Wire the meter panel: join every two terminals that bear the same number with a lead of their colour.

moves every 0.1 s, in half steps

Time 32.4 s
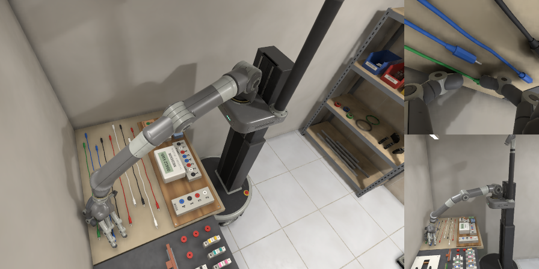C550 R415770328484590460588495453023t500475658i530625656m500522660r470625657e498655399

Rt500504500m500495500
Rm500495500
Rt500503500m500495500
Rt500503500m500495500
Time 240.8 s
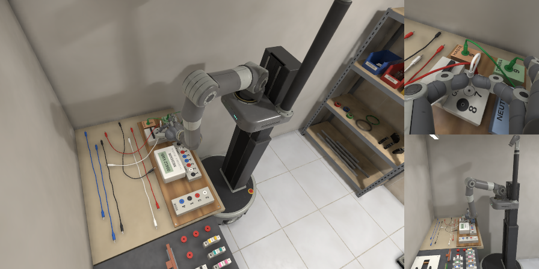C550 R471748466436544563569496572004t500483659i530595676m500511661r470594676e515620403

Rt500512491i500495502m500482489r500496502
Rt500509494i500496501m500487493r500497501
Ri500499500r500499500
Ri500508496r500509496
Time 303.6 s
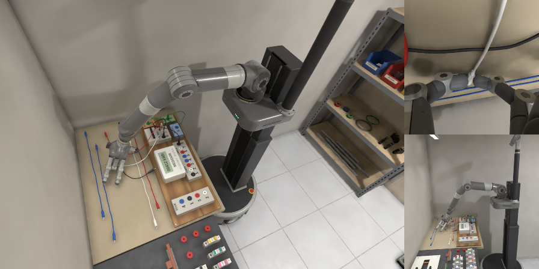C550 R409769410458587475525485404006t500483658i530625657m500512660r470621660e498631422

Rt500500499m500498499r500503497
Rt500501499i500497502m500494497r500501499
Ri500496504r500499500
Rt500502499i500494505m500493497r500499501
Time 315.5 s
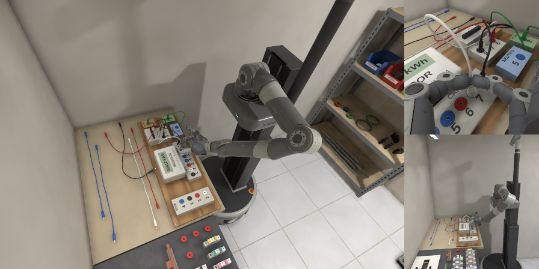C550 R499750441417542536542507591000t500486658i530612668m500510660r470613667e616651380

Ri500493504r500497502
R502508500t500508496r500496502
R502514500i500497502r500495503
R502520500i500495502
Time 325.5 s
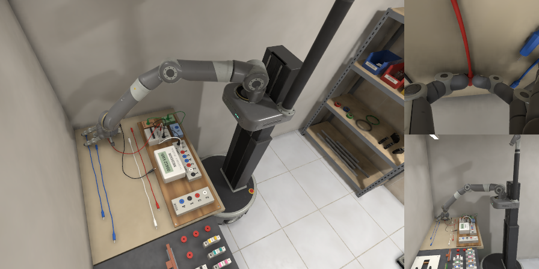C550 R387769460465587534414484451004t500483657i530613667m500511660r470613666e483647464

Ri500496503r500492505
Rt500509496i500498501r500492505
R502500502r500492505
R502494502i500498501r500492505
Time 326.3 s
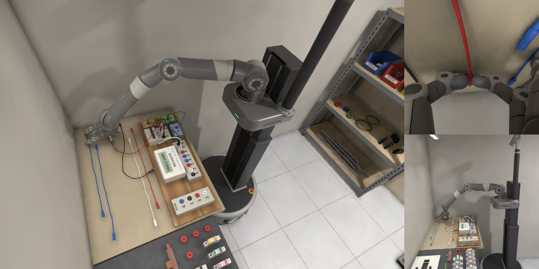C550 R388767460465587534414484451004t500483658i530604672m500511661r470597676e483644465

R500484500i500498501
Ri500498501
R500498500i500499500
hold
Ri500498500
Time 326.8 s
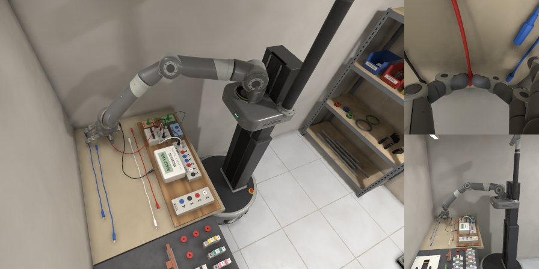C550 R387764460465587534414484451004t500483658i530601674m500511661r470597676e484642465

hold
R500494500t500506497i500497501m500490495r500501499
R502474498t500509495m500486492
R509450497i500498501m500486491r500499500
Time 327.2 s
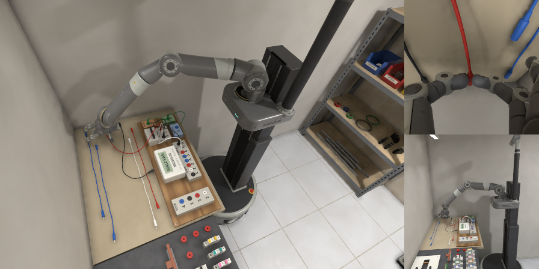C550 R388760460465587534414484451004t500483658i530597675m500510661r470597675e484640466

R521432493500502500500i500498501m500485491e510426500
R534424487500506502500i500498501r500498501
R552424479499516510500t500511494m500482489
R568430476496528516500t500513492m500480486
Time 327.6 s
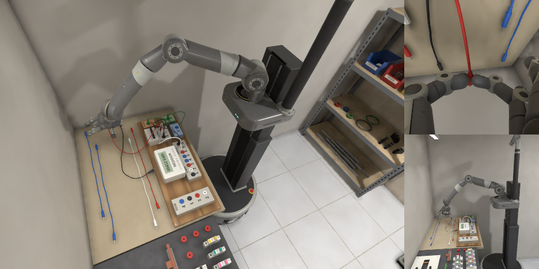C550 R395746457463586535412480456004t500483658i530596676m500510661r470595676e487620464

R577438473495534519500t500515491m500477484
R581448470495536521500t500516490m500475482
R586456468495536521500t500518488m500473479
R588462469492536523500m500472479
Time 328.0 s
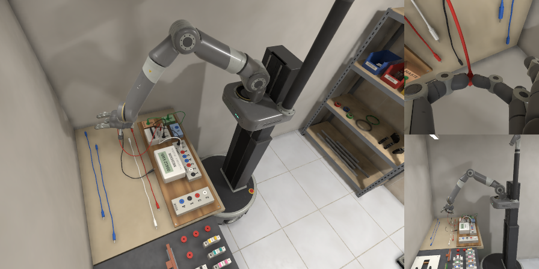C550 R415732450458581542409461485004t500483659i530596676m500510661r470595676e497601452

R590468469492534525500i500499501
R592472467492534527500
R592476467490534527500
R592478467488534528500
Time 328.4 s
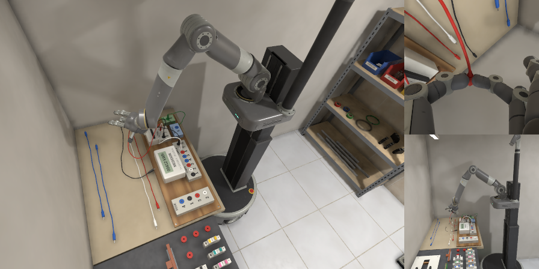C550 R435726443453575546419442511004t500483659i530595677m500510661r470595676e509590438

R592482469485534530500
R592484469485532530500
R591486471485532530500
R591488471483532532500
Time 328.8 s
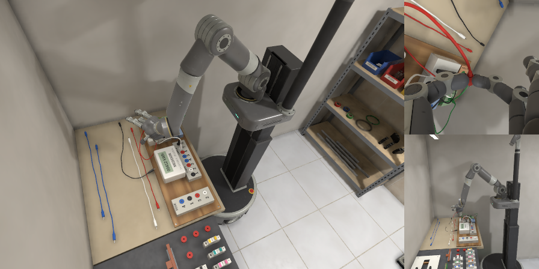C550 R455722437447569549441428537004t500483659i530595677m500510661r470595676e522584426

R591492471481532534500
R591494473479530535500
R589496473477528535500
R589496475474528537500
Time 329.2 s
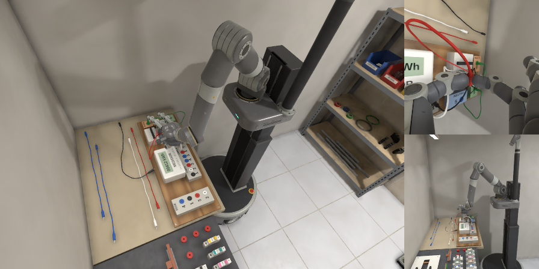C550 R473720431441563550469425558004t500483659i530595677m500510661r470595676e536582414

R586498477470528538500
R584502478468528540500
R584506482465528541500
R579510486462526541500
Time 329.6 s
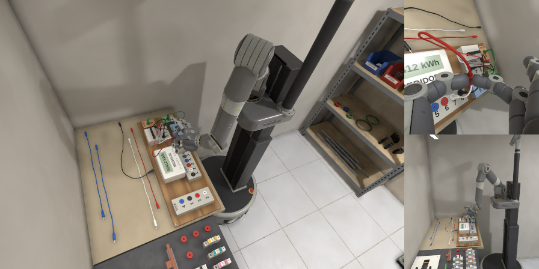C550 R494721426432555548509442581004t500483659i530595677m500510661r470595676e552584402

R571512488458524540500
R563516495458522540500
R550524501456520540500
R542530506454518538500
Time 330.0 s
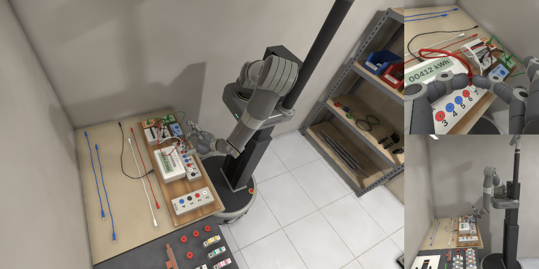C550 R507725425423548541536479591004t500483659i530595677m500510661r470595676e570592391

R526542514457514532500
R506564529466510523500e546598446
R489576535478506515500e520608450
R479574531
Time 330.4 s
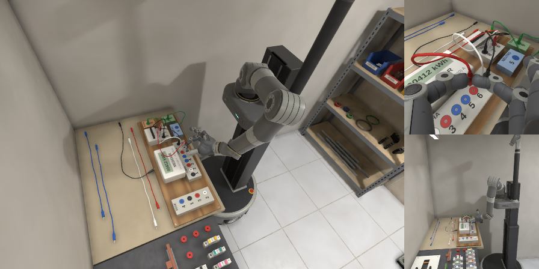C550 R507739431418544536543506590004t500483659i530595677m500510661r470595676e582613379

R478562523
R485548516
R493530509
hold
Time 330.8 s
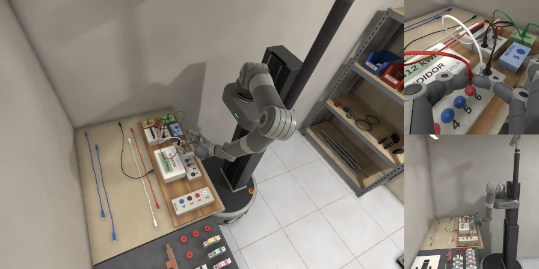C550 R504748434418544536543506590004t500483659i530595677m500510661r470595676e580627375

Rt500517489i500499500m500474482r500499500
Rt500514491i500498501m500479486r500496501
R500500500t500510493i500496501m500484490r500495502
R502504500t500509494i500497501m500486491r500498501
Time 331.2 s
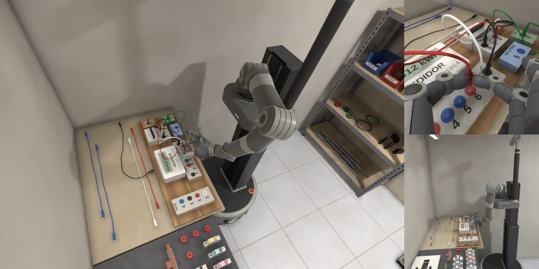C550 R504748434418544536543506590004t500483659i530591678m500510661r470591678e580627375

R504508499i500500499r500501500
R507508497i500502499r500502499
R504508499
R500508500
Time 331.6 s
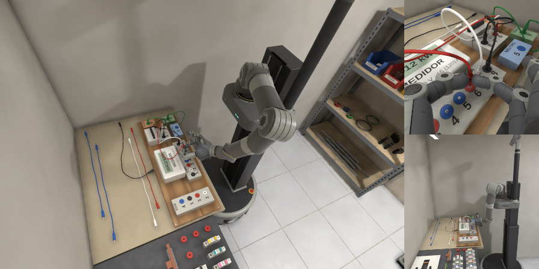C550 R505750434418544536543506590004t500483659i530593677m500510661r470592677e580628375

R498506500i500502499r500502499
R498506500
R498506502
hold
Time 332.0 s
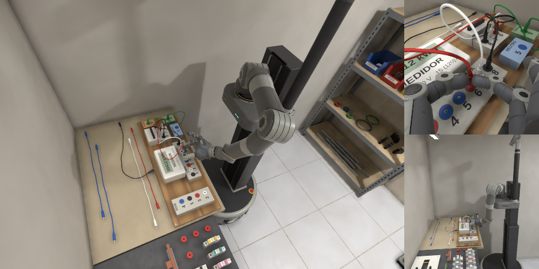C550 R505752434418544536543506590004t500483659i530594676m500510661r470594676e580630375

R498502500
R498502500
R500502502
R500502502
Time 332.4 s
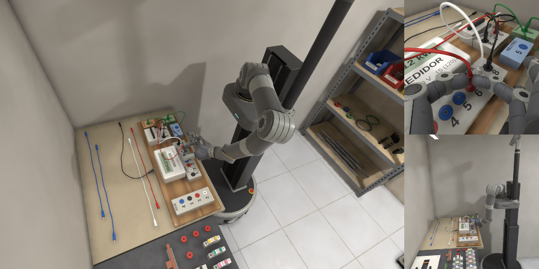C550 R505752434418544536543506590004t500483659i530594676m500510661r470594676e580631375

hold
R500500500
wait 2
R500502500
hold
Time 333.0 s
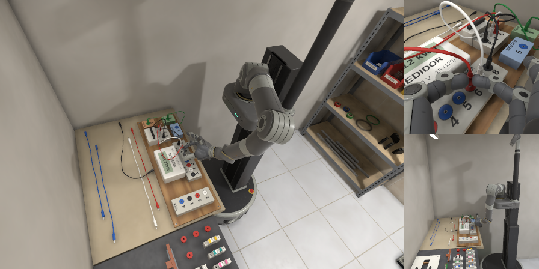C550 R505752434418544536543506590004t500483659i530594676m500510661r470594676e580631374

R500502500
R500504500
hold
R500504500t500510494m500485491
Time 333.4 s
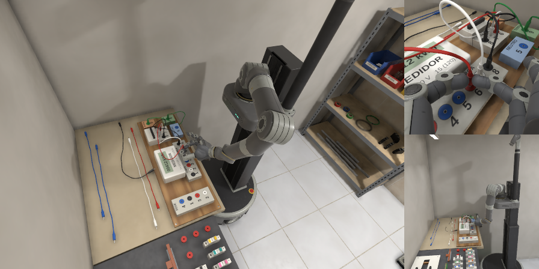C550 R505753434418544536543506590004t500483659i530594676m500510661r470594676e580631374

Rt500512493m500482489
R500504500t500513491m500479486
R500504500t500515490m500477484
R500504500t500517489m500475482
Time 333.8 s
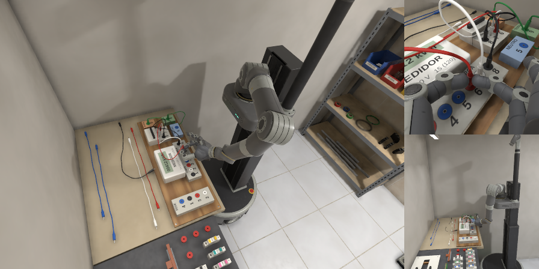C550 R505753434418544536543506590004t500484659i530594676m500510661r470594676e580632374

R500504500t500518488m500472480
R500506500
hold
R500504500
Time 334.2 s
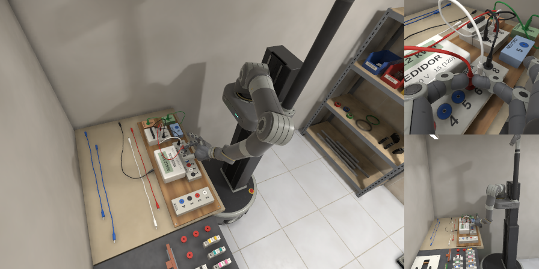C550 R505754434418544536543506590004t500484659i530594676m500510661r470594676e580633374

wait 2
R500502500t500510494m500485491
R498500500t500499500m500499500
R496494501500500502500t500498500m500501500
R492488501t500497500m500503500
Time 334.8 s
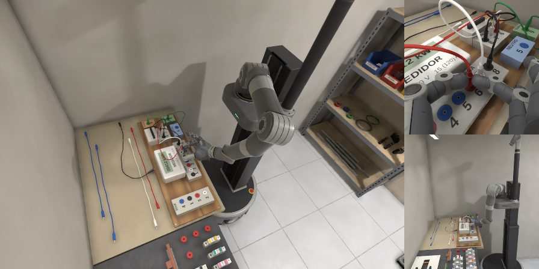C550 R504753434418544536543506590004t500483659i530594676m500510662r470594676e580633374

R490486500500498502500t500496500m500505500
R492488501499498504500t500494500i500509496m500509500r500509496
R496492501t500497499i500519490m500507499r500519490
Rt500499499i500520488m500504499r500520489
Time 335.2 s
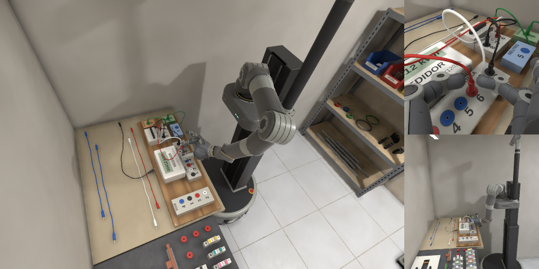C550 R503751434416542535542507591018t500478658i530608670m500519661r470607670e581632374

Ri500516489r500517488
Rt500501500i500512491r500512491
Rt500506500i500509492m500495499r500508493
hold
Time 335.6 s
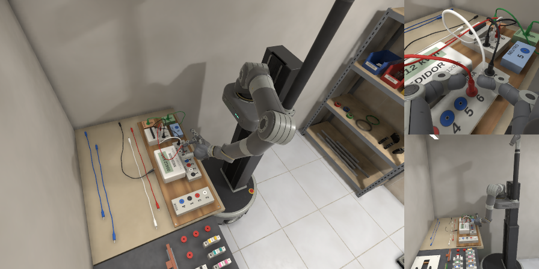C550 R503751434416542535542507591013t500481658i530622659m500517660r470621660e581632374

Rm500495500
Rt500504500i500502499m500495500
Rm500495500
Rt500503500m500495500
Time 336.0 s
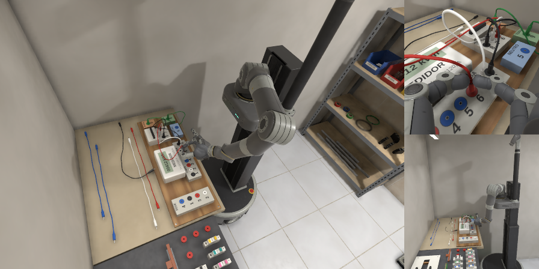C550 R503751434416542535542507591004t500485658i530626656m500512660r470623659e581632374

Rt500501500m500495500
Rt500499500m500494500
Rm500494499
Rt500502499m500496498
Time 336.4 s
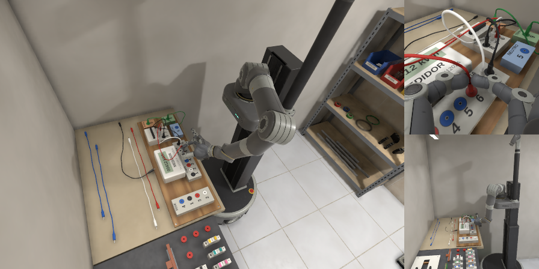C550 R503751434416542535542507591002t500483659i530625657m500509662r470623659e581631374

Rt500506498i500497502m500494496r500499500
Ri500496504r500497502
Ri500495504r500497502
Rt500505497i500493506m500493496r500499500
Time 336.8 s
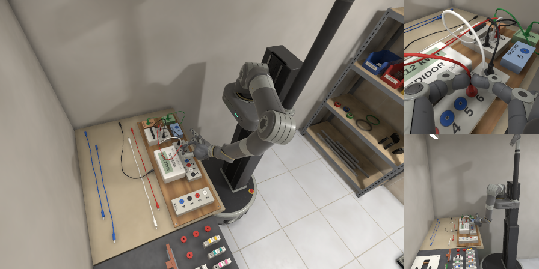C550 R503751434416542535542507591000t500485659i530621660m500509661r470616665e581631374

R500502500i500493505m500492495r500501499
R500508500t500506497i500494505r500502498
R500514500i500495504m500491494r500502498
R500518500t500507496i500495503m500490494r500502499
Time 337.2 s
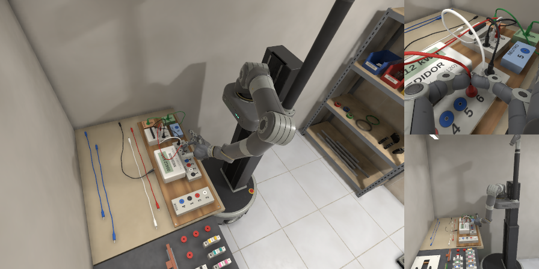C550 R503751434416541535542507591000t500485658i530613667m500509661r470610668e581632374

R502524500500500498500i500499501m500489494r500502498e492518497
R500528500i500498501r500502499e490522497
R500528500t500508496i500496502m500488493r500498501e492522497
Ri500498501m500487493r500494504e496522497
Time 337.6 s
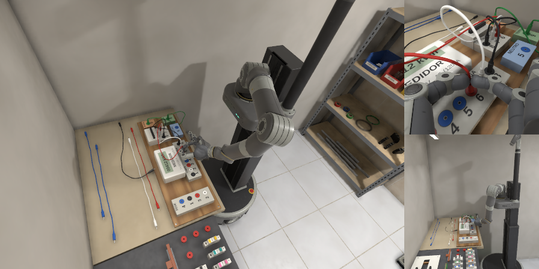C550 R503752434416541535542508590000t500485657i530605672m500508659r470611668e580634374

R500528498
Rt500510496i500505497m500487493r500494504
hold
R500526498t500509496i500505497
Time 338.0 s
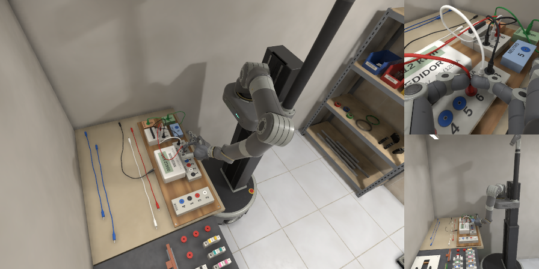C550 R503752434416541535542508590000t500485657i530608670m500508659r470605672e580634374

R500514500t500505498i500505496m500493496r500504497
R500502502t500497500i500509493m500505499r500514490
R498500502t500491501i500510493m500514501r500515489
R500498500t500490501i500518486m500515501r500513490
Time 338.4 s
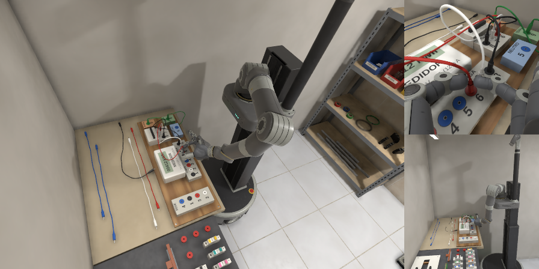C550 R503752434417542535542507590013t500480658i530615666m500516660r470617663e580633374

R514492488i500513489r500509492
R529486470m500504500r500506495
R539478453t500499500i500502498
R543470442
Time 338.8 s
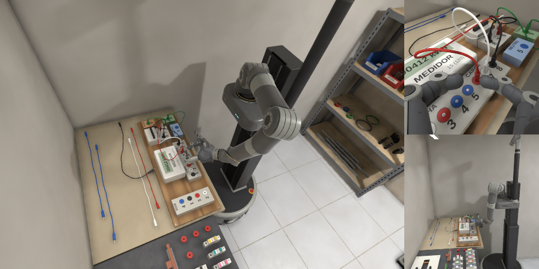C550 R510748427417542535542507591025t500475658i530624657m500523660r470625657e584627375

R541466429494500497500e505428519
R532462422487500490500e496412528
R515464429475500478500e486394542
R501470441464500468500
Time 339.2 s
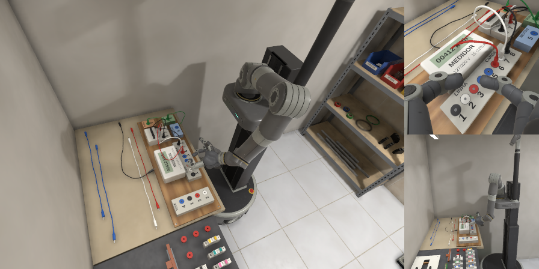C550 R516741412421553530543513590025t500475658i530624657m500523660r470625657e584607382

R490474448459502462500
R483476449456502457500
R481478451458502455500
R480480455462504456500
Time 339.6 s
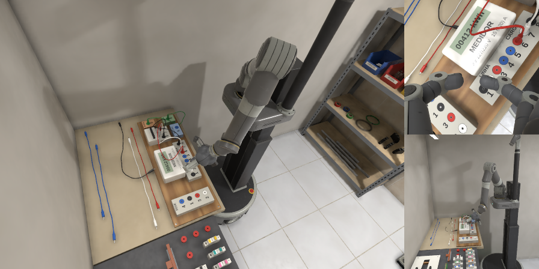C550 R513736398446584507552527581025t500475658i530624657m500523660r470625657e567583399

R477482454464506456500
R471482449464508456500
R468482443466510455500
R464484440468514455500
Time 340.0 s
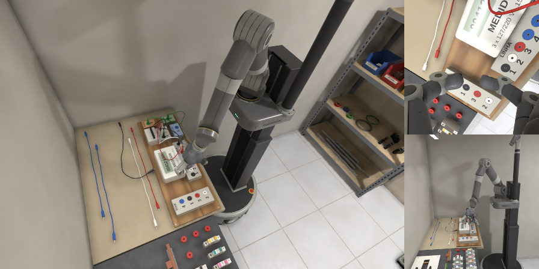C550 R507732386475596487567527570025t500475658i530624657m500523660r470625657e550573416

R461484434470516455500e450506523
R458484429474518456500e458520500
R454484426478520458500e457530488
R451486424482522461500e455540479
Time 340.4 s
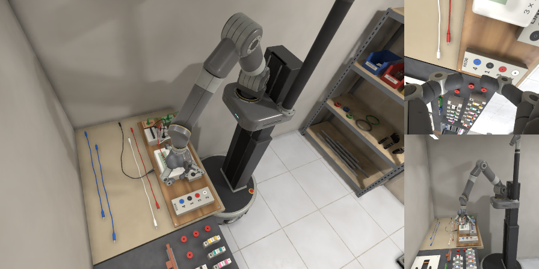C550 R499728369502596471583514554025t500475658i530625657m500523660r470625657e542577416

R451490424485522463500e458550469
R451492422489522466500
R451494420493524467500
R454496428494524471500
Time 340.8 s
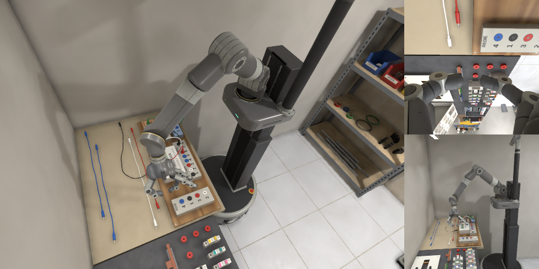C550 R488726352521590463592494538025t500475658i530625657m500523660r470625657e534588409

R461498439496520475500
R469502453498514484500
R477508464499508492500
R489508478
